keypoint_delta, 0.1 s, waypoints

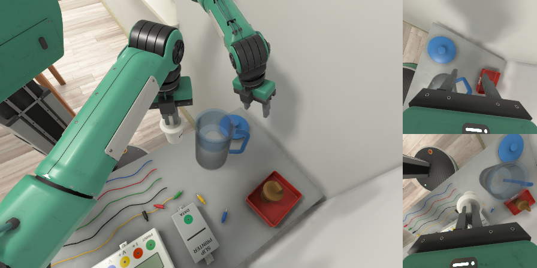R -71 413 310, 0 100 1, 99 -1 14, 10. L 185 488 409, 32 95 -2, 70 -25 -67, 60. Base. Camera 1507, 1 84 54, 100 -2 0

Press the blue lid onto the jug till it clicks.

R530460510510500501490500499 L485512530501497492519495508 B501500500
